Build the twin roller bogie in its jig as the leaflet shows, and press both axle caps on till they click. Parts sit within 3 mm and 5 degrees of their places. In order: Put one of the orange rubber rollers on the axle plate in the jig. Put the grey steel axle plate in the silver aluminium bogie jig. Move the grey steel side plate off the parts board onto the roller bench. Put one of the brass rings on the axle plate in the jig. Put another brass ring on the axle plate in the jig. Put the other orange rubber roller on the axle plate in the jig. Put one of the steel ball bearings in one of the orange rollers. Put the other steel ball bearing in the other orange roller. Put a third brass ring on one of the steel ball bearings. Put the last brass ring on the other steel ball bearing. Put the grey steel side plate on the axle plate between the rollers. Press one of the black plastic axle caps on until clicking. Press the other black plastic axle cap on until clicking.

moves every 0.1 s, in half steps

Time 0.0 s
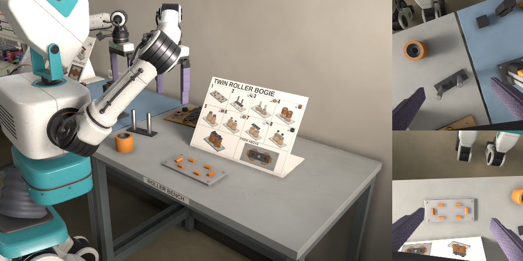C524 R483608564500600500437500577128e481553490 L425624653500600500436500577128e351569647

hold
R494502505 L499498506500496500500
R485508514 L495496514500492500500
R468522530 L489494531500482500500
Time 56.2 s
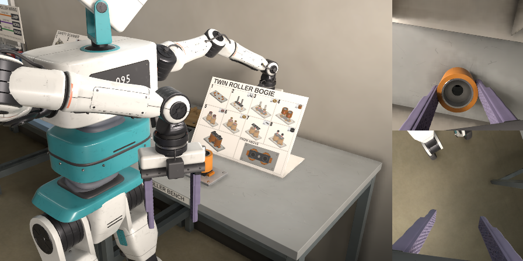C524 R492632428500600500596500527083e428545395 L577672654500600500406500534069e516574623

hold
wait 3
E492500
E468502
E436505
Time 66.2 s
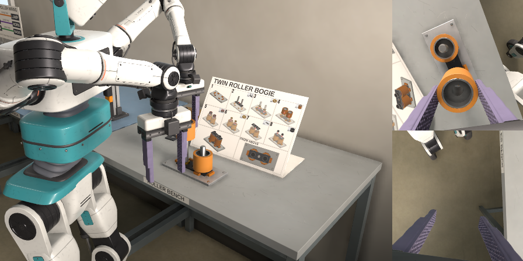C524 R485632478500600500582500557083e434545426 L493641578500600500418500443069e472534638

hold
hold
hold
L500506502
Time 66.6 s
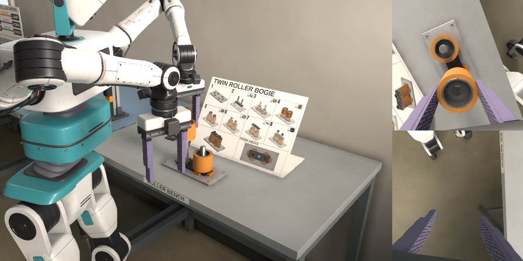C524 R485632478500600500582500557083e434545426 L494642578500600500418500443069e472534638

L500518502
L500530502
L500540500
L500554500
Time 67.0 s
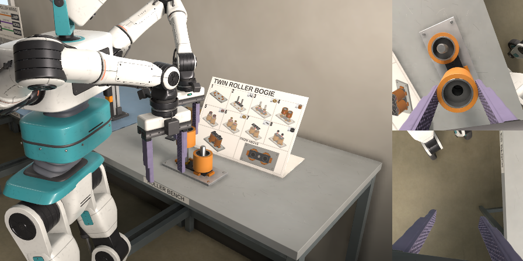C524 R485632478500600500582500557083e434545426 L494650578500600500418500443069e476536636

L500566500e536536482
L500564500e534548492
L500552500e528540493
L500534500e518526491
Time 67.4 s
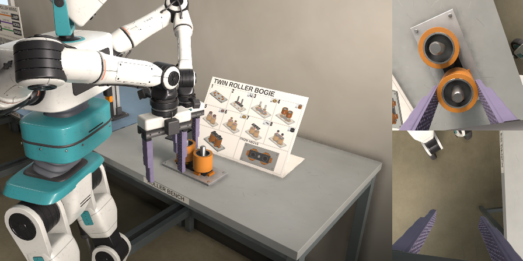C524 R485632478500600500582500557083e434545426 L494663578500600500418500443069e483544632

L500522500500500500514
L500512500
hold
hold
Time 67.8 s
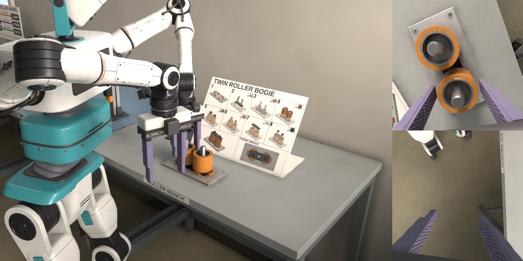C524 R485632478500600500582500557083e434545426 L494666578500600500418500443083e485546631

hold
hold
L500488500
L500472502
L499454508500498500500
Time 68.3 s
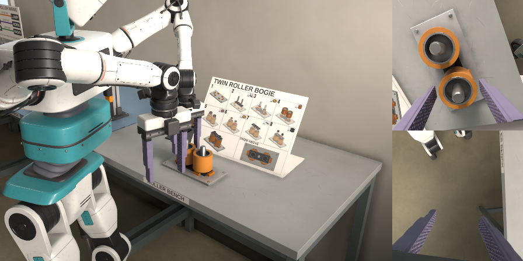C524 R485632478500600500582500557083e434545426 L494662578500600500418500442083e483544633

L498442522500496500500
L498438548502492500500
L496442572502490500478
L493452576500490500500
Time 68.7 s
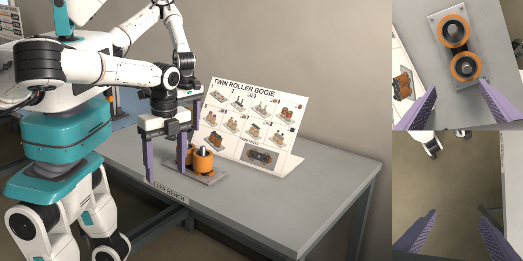C524 R485632478500600500582500557083e434545426 L493648590501600499422500438083e469542647

L492462572500490502500e419550582
L494470568502492502500e428556567
L495474564504492501500e439524538
L496476560504492501500e443474515
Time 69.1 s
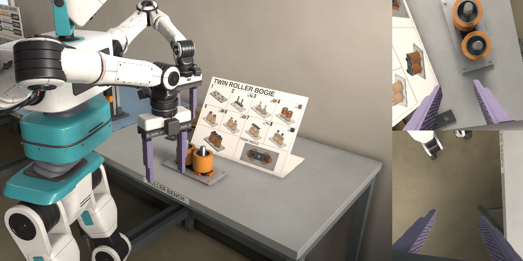C524 R485632478500600500582500557083e434545426 L492642603500600498426499433061e452552662

L495476562504492501500e441446500
L497474577504490501500e432442496
L498472593502490500500e422448495
L501472602502488500500
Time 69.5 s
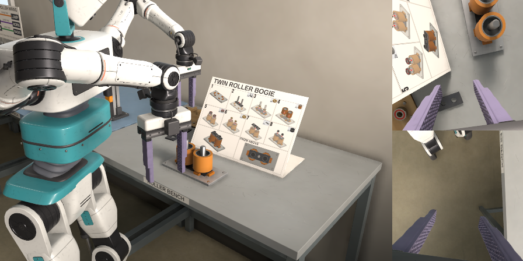C524 R485632478500600500582500557083e434545426 L491636621500600499431500428061e437541662

L503476602502488500500
L511480603502488500500
L515486604502488500500
L519494605502488500500
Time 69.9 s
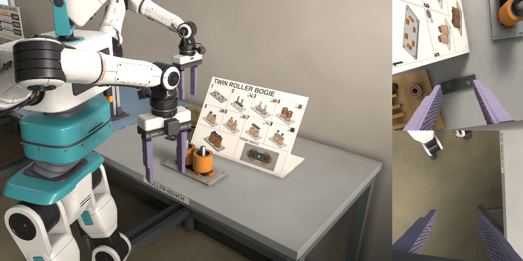C524 R485632478500600500582500557083e434545426 L494632643500600499438500422061e426537661

L523502603502488500500
L528514600502488500500
L532524597502488500500
L533540591502488500500
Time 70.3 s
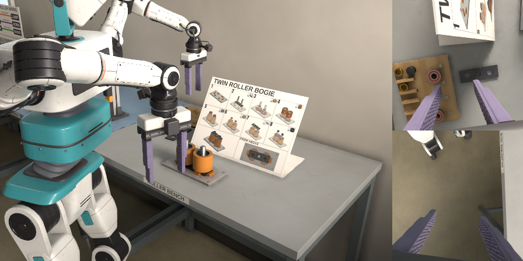C524 R485632478500600500582500557083e434545426 L500636665500600499445499416061e428541663

L535556581502488500500
L533574567502488500500
L532586550502488498500
L527590533502488498500
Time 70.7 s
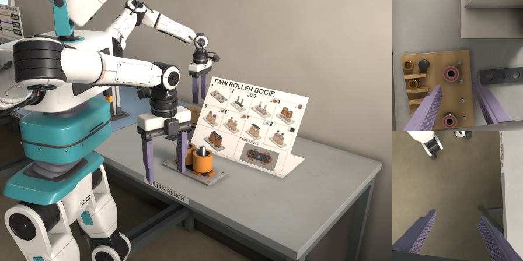C524 R485632478500600500582500557083e434545426 L506652678500600499453499412061e438552667

L521586520502490498500
L515570509502492498500
L510548504502494498500
L504526501
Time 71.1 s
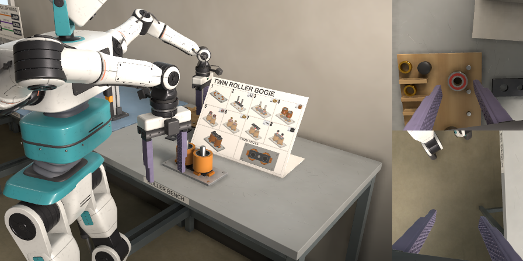C524 R485632478500600500582500557083e434545426 L509666681500600500458500409061e444562668

L500510498
hold
hold
L500508500
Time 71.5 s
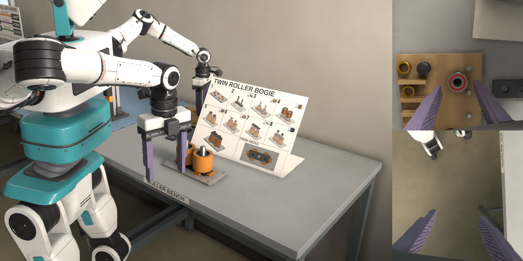C524 R485632478500600500582500557083e434545426 L509666680500600500458500409061e444562668

L500518500
L500530500
L502538500
L500534498
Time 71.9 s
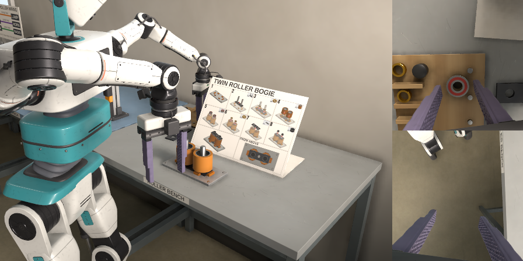C524 R485632478500600500582500557083e434545426 L509672680500600500458500409061e446566668

L500522500500500500460
L500512500500498500460
L500506500500500500460
hold
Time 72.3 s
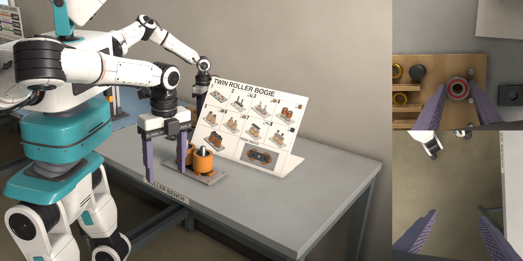C524 R485632478500600500582500557083e434545426 L509675680500600500458500409046e447568668

L500502500500500500490
L502502500500500500490
L502502500500500500490
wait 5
L500486500
L500466500
